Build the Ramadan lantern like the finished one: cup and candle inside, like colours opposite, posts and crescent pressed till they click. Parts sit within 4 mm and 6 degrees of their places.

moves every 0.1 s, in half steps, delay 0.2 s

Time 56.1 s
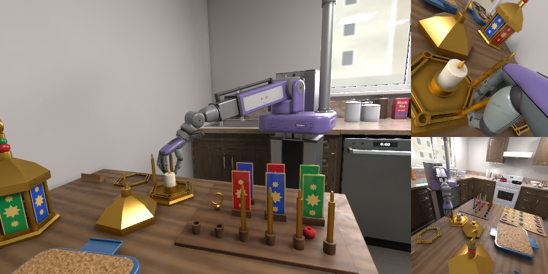C510 R461570461493600498412493453021t515529622i521565623m504566623r488566620l473568608e507517491

hold
R499510502
R499482502
R498442499
R499402502
R501382503
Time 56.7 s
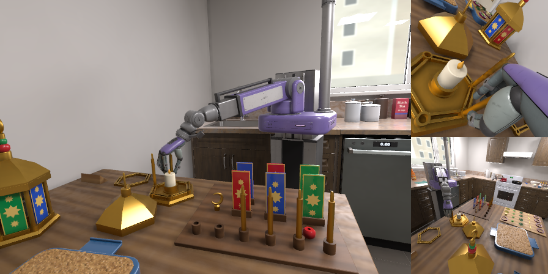C510 R461569461494600498412494453021t515529622i521565623m504566623r488566620l473568608e507516491

R504386501
R508406490500498500500
R515432476500496500500
R532456448500490500500
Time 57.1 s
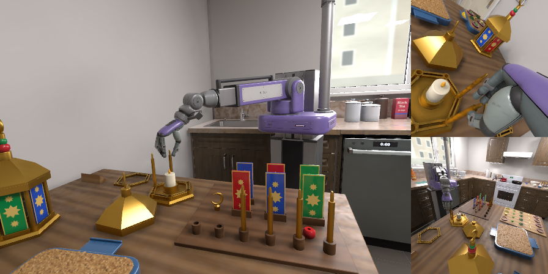C510 R461549461494600498412493453021t515529622i521565623m504566623r488566620l473568608e508500492

R550470423501486498500
R564482402501484498500
R566488397501482498500
R566494397499482497500
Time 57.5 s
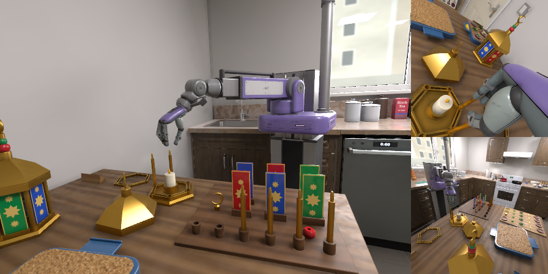C510 R466538452494600498415494448021t515529622i521565623m504566623r488566620l473568608e512491485

R566496397500482496500
R566498397500482496500
R566500397501480498500
R566502397499480497500
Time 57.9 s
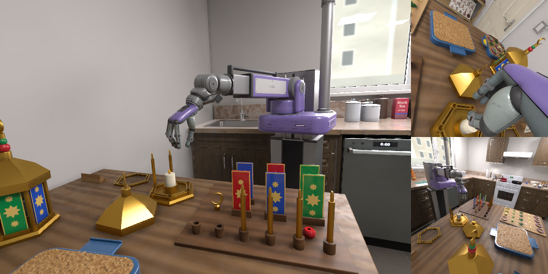C510 R480537431496600498421496439021t515529622i521565623m504566623r488566620l473568608e519489469

R568502397499480497500
R566504398499482497500
R566506398501482498500
R566506397501482498500
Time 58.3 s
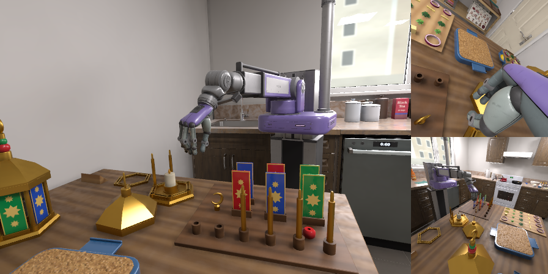C510 R493537410497600499430497429021t515529622i521565623m504566623r488566620l473568608e527489453

R566508397501480498500
R566510398499482497500
R561512405500482496500
R550514423499486497500
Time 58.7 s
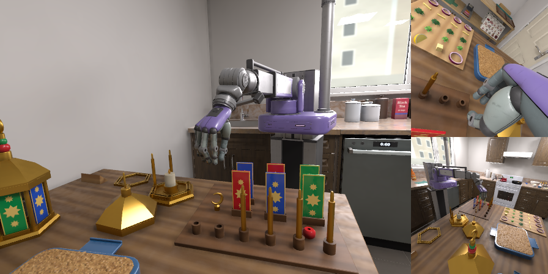C510 R506539390498600500439499421021t515529622i521565623m504566623r488566620l473568608e534490436

R535516445501490498500
R521512473
R507504492498498499500
hold
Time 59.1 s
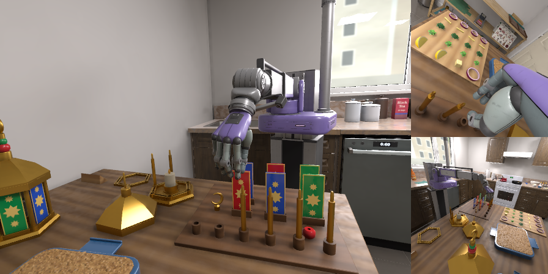C510 R516542374500600500447500415021t515529622i521565623m504566623r488566620l473568608e539492422

hold
hold
hold
hold
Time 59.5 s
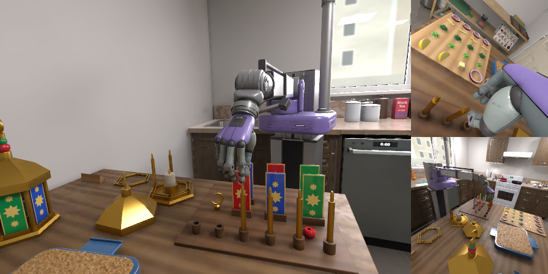C510 R517543372500600500448500415021t515529622i521565623m504566623r488566620l473568608e540493421

R499496504
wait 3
R499520504
R499546504
R499568504
R499574504
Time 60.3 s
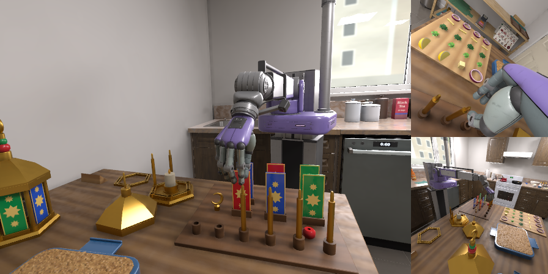C510 R517545372500600500448500415021t515529622i521565623m504566623r488566620l473568608e539494421

R499562504
R500542504
R501520503
hold
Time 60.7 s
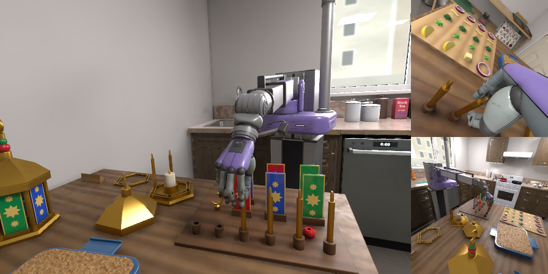C510 R517558372500600500448500415021t515529622i521565623m504566623r488566620l473568608e539505421

hold
Rt500502500i500497500m500498500r500497500l500506500
Rt500505500i500494499m500495500r500494500l500503500
R499498504m500495500r500494500
Rt500504500i500496499m500495500r500494500
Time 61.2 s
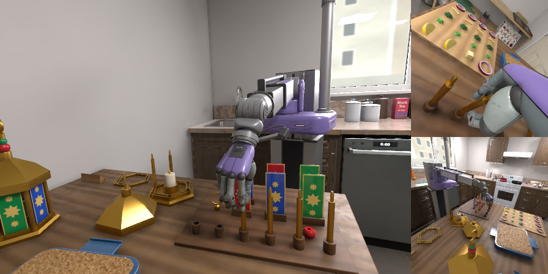C510 R517560372500600500448500415020t515530622i521565623m504565623r488566620l473569608e539508421

Rt500504500m500495500r500494500
Rt500504500m500495500r500494500
Rt500499500i500505501m500495500r500494499l500504500
Rm500495500
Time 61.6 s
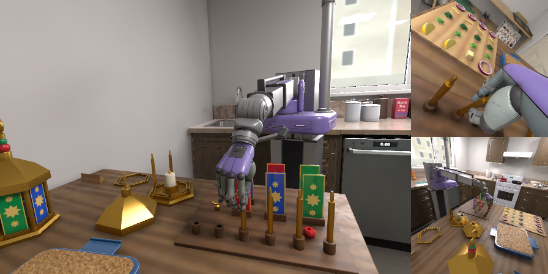C510 R517560373500600500448500415009t515535622i521559622m504559623r488558620l473571608e539508421

Rt500503499i500502501m500500499r500501500l500504500
Rt501509497i500497499m500500499
Rt500501500i500499500m500498500r500499500l500499500
Ri500499500l500496500
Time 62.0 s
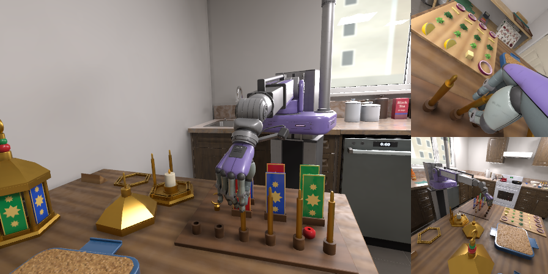C510 R517560373500600500448500415008t515535622i521564623m504553623r487553619l472574608e539508421

Rt500501500m500501500r500501500l500492500
Rt501508497i500495499m500500499r500501500l500491500
Rl500490500
Rt501507498r500499500l500489500
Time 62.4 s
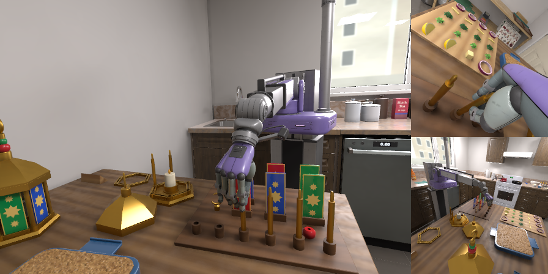C510 R517560373500600500448500415005t515537622i521562623m504552623r487553619l472570608e539508421

R501494503i499495499l500491499
R501480503
R499462504i499494499m501499500
R496444505t501507498l501499500
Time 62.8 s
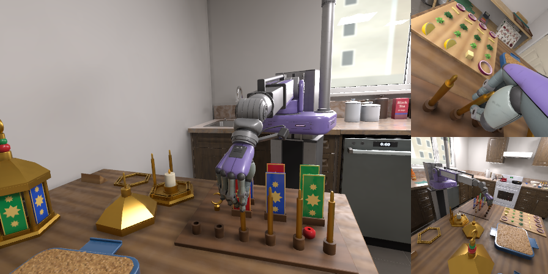C510 R517560373500600500448500415002t515540621i521562623m504552622r487553619l472557608e539508421

R491434512500498500500i500494499m500498500
R472434528500496500500t501508497r500499500l500499500
R448438549500494500500t502509496i500493498
R429444565500494500500t502510496
